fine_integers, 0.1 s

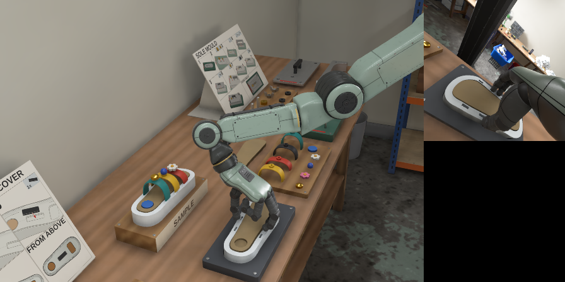R 422 463 64, 0 5 -100, -97 -23 -1, 66, tips 19 11 149, 31 97 150, 8 97 150, -14 50 72. Base. Camera -172 1301 879, 57 -66 -49, -77 -64 -4
42214,46263,6448,-24325,19298,494,6645,1907,1144,14865,3102,9696,14981,761,9703,14986,-1375,5019,7157,0,0,0

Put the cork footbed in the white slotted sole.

42155,46273,6423,-24316,19296,496,7139,1911,1184,14890,3118,10332,14978,862,10082,14991,-1376,4929,7793,-2,0,3
